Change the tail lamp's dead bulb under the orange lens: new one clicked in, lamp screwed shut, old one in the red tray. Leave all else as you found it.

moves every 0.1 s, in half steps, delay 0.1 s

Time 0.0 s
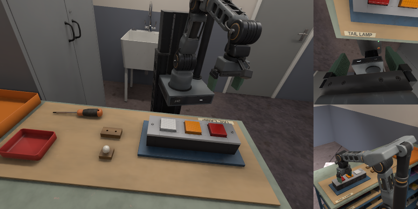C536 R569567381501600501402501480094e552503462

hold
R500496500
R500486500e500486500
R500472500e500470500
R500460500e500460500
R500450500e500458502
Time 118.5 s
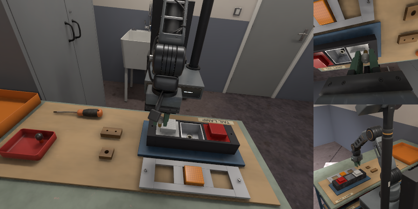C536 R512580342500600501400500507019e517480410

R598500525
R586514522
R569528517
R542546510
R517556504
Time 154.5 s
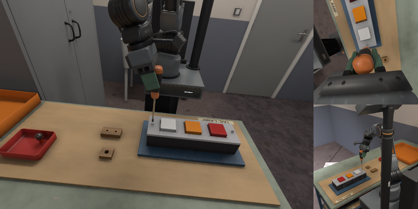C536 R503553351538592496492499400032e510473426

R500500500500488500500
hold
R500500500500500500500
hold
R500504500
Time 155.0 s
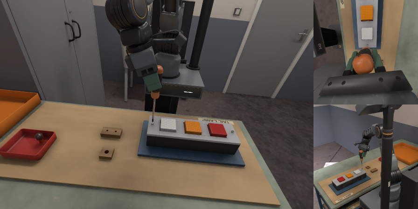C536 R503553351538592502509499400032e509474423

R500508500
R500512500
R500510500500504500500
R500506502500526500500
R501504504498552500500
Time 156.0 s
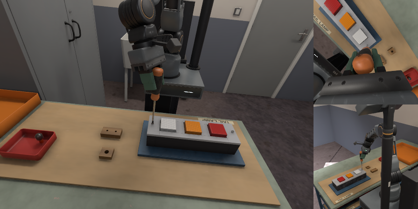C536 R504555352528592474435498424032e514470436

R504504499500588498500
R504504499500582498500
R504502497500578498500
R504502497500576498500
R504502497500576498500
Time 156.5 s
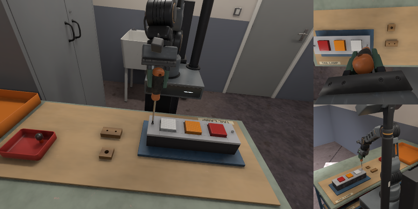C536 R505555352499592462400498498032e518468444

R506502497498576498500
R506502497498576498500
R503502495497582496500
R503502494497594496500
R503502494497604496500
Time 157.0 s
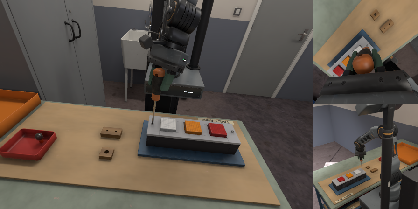C536 R505555352473592472425497566032e520469440

R501502494497610496500
R501502494496612499500
R499502494496612499500
R499502494496612499500
R497504494496612499500
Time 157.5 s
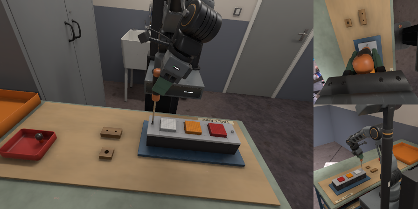C536 R506555351462592509517498598032e521473423

R495504497496612501500
R495504497496610501500
R496504499496604501500
R496504499498586500500
R496500499498558500500
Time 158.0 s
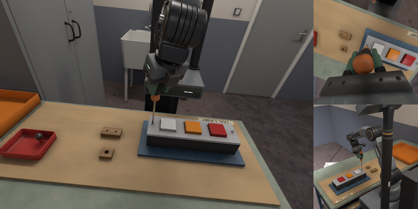C536 R505555350488592537594499535032e516480411

R498492500
R500486500498492500500
R502488500498464500500
R504494499500438500500
R504498501502412500500
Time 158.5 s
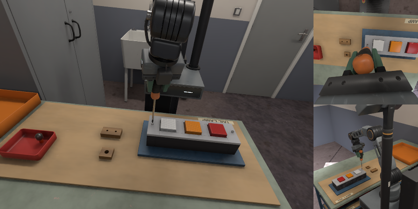C536 R505553350493593537597499522032e516480411

R505498503502394500500
R505498503500388500500
R503498504500390500500
R503498504500390500500
R503498504500390500500
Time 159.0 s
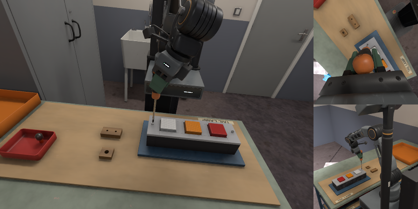C536 R506553350465592515538499593032e520474421

R501498506502390502500
R499500506502390502500
R499500506502392500500
R499498504500398500500
R496498503500408500500
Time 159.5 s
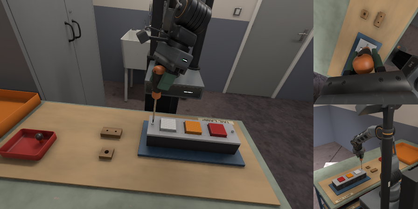C536 R506553352469592478439499579032e520469438

R496500503502416502500
R496500503502420502500
R496500501500422500500
R496500501500424500500
R496500501502420502500
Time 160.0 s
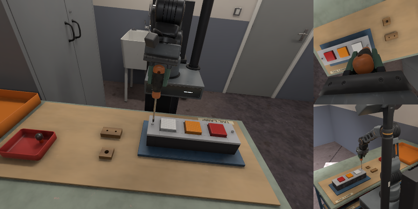C536 R505553352495592462401499512032e519468445

R496500501502416502500
R496500501500414500500
R496500499500404500500
R495500497500394502500
R495502495500388502500
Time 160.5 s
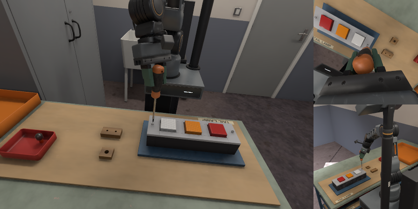C536 R504553352524592470423499436032e515469439

R497502494500390500500
R497500496500406500500
R500500498500430500500
R500500500500460500500
hold
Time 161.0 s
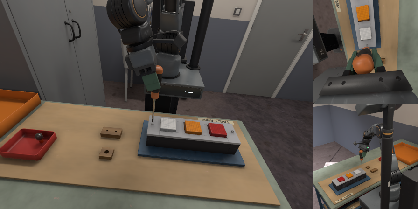C536 R503553351538592500503499400032e510473425

R500500500500498500500
hold
hold
R500502500
R500508500
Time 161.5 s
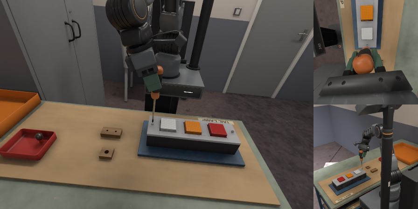C536 R503553351538592502509499400032e509474424

R500510500
R500510500500502500500
R500506502500524500500
R500506502500550500500
R503506504500578500500
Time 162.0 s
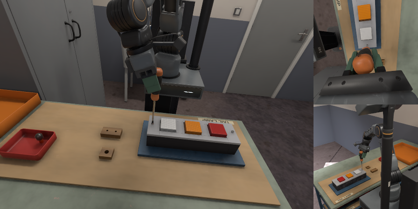C536 R503555351538592497496498400032e509474424

R503504504500600500500
R505504503500610500500
R504504501500612500500
R504504501500600500500
R504504501500590498500
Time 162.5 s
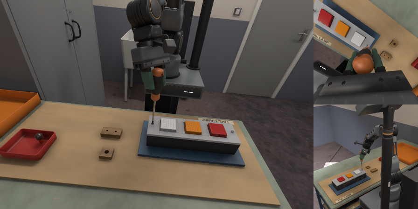C536 R504555352520592467417498445032e515469438

R504504499500584498500
R504502497500578498500
R504502497500576498500
R504502497500574498500
R506502497500574498500
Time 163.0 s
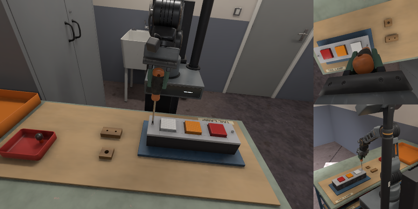C536 R505555352491592463402498518032e518468444

R506502497498576498500
R504502497497582496500
R503502495497592496500
R503502494497604496500
R503502494497610496500
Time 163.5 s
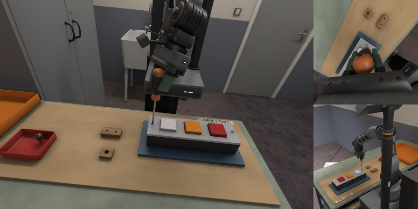C536 R506555352467592480444498583032e520469438

R501502494497612496500
R499502494496612499500
R499502494496612499500
R497504494496612499500
R495504495496612501500
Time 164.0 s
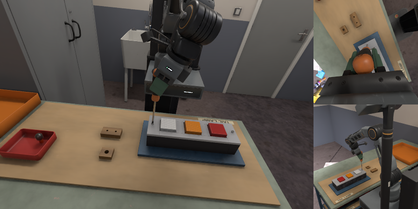C536 R506555350466592519545498589032e521475420

R495504497496612501500
R496504499498606500500
R496504499498586500500
R498502500498560500500
R498494500
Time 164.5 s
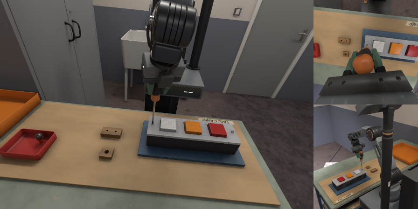C536 R505555350494592538598499518032e516481410

R500486500498496500500
R502486500500466500500
R502492502500440500500
R504498501500414500500
R504498501500398500500
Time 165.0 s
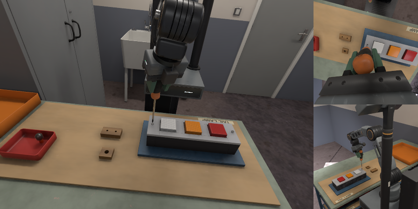C536 R505553350485592535591499542032e516479411

R504498501500390500500
R503498504502388500500
R503498506502390500500
R503498504500390500500
R501500504500388500500
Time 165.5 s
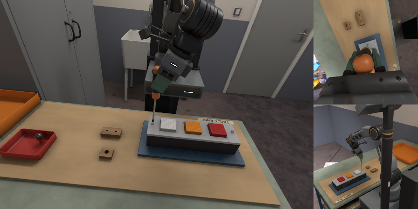C536 R506553351462593505509499600032e521473424

R501500506502390500500
R499498506502392500500
R497498505500396500500
R496500503500406502500
R496500503500416502500
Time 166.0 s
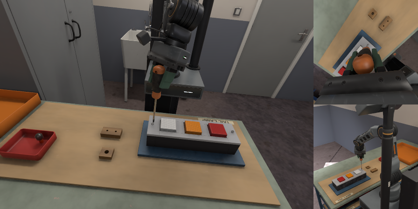C536 R505553352476593470421499561032e520468441

R496500503502420502500
R496498501502422502500
R496500501500424500500
R496500501500422500500
R496500501502418502500
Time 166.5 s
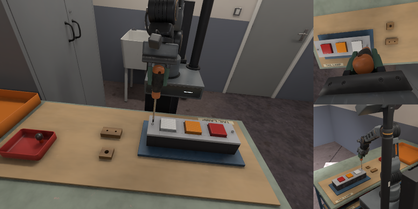C536 R504553352502592462400499492032e518468445

R496500499502412502500
R496502499500404500500
R496500499500396500500
R497500496500390500500
R497500494500388500500
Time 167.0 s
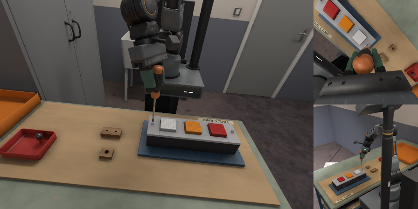C536 R504553352531592478444499417032e514470436

R497502496500404500500
R500500498500426500500
R500500498500456500500
hold
hold
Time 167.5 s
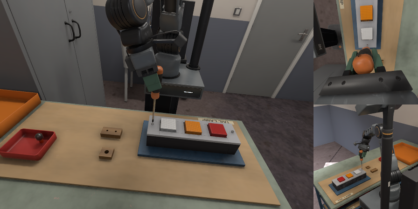C536 R503553351538592502509499400032e509474424

hold
R500504500500500500500
R500508500
R500512500
R500510502500504500500
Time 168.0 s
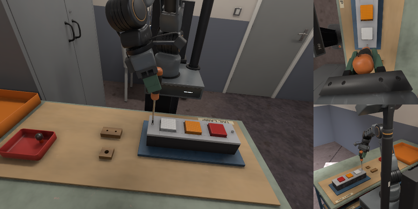C536 R503554351538592502509499400032e509474423

R500506502500526500500
R501504504500552502500
R503504504500582502500
R503504504500602502500
R503504504500610500500
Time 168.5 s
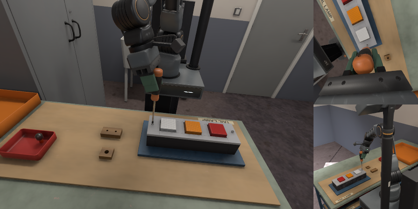C536 R503555352535592484462498407032e511472429

R504504501500610500500
R504504501500602500500
R504504501500590500500
R504504499500582498500
R504502497500578498500
